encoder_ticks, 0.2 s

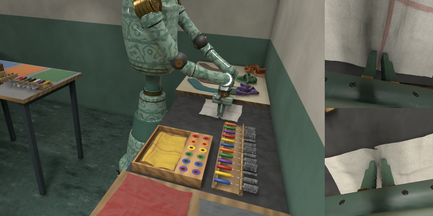R joints 29 -11 -13 47 150 90 86, 451 -94 13, -1 0 -100, -99 10 1, 11. L joints 44 -1 -60 35 61 -78 -40, 469 85 13, -1 0 -100, -99 11 1, 11. Torso joints 500. Base. Camera 456 -1420 646, -24 87 -43, 96 28 5
2373,1925,1899,2580,3751,3077,3031,11,2544,2039,1368,2451,2744,1157,1594,11,500,0,0,2048

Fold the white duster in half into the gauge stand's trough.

2370,1925,1900,2580,3751,3073,3032,8,2544,2035,1365,2444,2740,1158,1596,8,500,0,0,2048
